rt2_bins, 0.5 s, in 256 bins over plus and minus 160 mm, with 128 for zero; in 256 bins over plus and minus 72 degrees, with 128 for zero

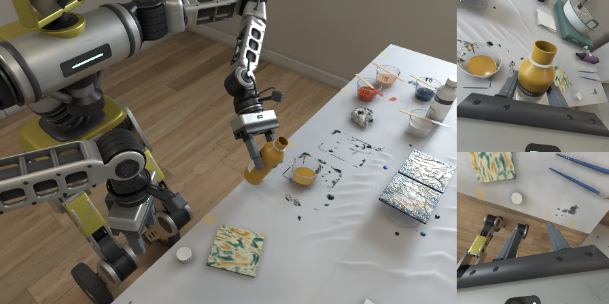R 411 -140 885, 0 0 -100, 52 -85 0, 55. L 464 192 855, 72 -36 -59, -21 -93 30, 53. Camera 772 -324 1460, -46 55 -69, 77 64 0

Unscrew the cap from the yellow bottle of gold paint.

0 128 128 128 128 128 128 127 129 153 115 112 154 142 155
